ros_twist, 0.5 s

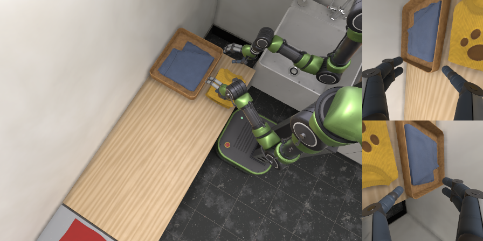R 443 -164 190, 72 20 -66, 67 -1 74, 79, tips 0 -49 146, 12 48 147, -12 48 147. L 441 45 191, 73 -21 -65, -67 0 -74, 80, tips 0 49 146, 12 -48 147, -12 -48 147. Base. Camera 347 544 1373, 12 -20 -97, -87 -50 0

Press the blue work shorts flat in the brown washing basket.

right_twist: {linear: {x: 0.001, y: 0.000, z: 0.001}, angular: {x: -0.01, y: -0.01, z: -0.01}}
right_gripper: {position: 0.080}
right_thumb: {thumb_x: 0.000, thumb_y: 0.000, thumb_z: 0.000}
right_index: {index_x: 0.000, index_y: 0.000, index_z: 0.000}
right_middle: {middle_x: 0.000, middle_y: 0.000, middle_z: 0.000}
left_twist: {linear: {x: 0.000, y: 0.000, z: 0.000}, angular: {x: 0.00, y: 0.00, z: 0.00}}
left_gripper: {position: 0.080}
left_thumb: {thumb_x: 0.000, thumb_y: 0.000, thumb_z: 0.000}
left_index: {index_x: 0.000, index_y: 0.000, index_z: 0.000}
left_middle: {middle_x: 0.000, middle_y: 0.000, middle_z: 0.000}
cmd_vel: {linear: {x: 0.000, y: 0.000}, angular: {z: 0.000}}
